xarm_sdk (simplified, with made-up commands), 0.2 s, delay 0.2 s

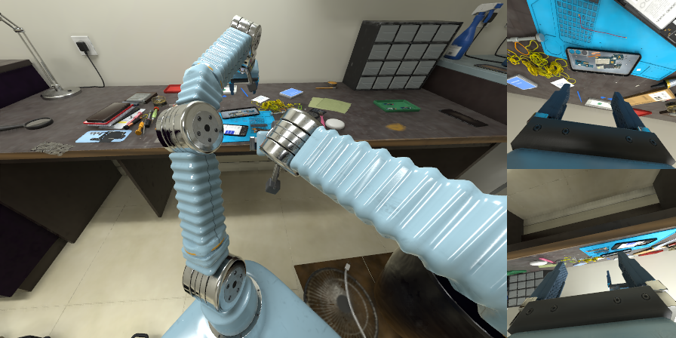R 352 268 80, 61 55 -58, -67 74 0, 94. L 529 555 112, 38 45 -81, -77 64 0, 76. Camera 33 57 346, 54 48 -69, 67 -75 0
right.set_servo_cartesian([351.8, 268.2, 80.5, 179.9, 54.7, -138.2])
right.set_gripper_position(850)
left.set_servo_cartesian([529.5, 554.8, 111.7, -179.8, 36.0, -129.8])
left.set_gripper_position(690)

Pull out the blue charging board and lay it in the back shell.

right.set_servo_cartesian([352.0, 268.2, 80.4, 179.9, 54.7, -138.2])
left.set_servo_cartesian([519.9, 552.7, 123.5, -179.9, 35.9, -129.8])
left.set_gripper_position(848)
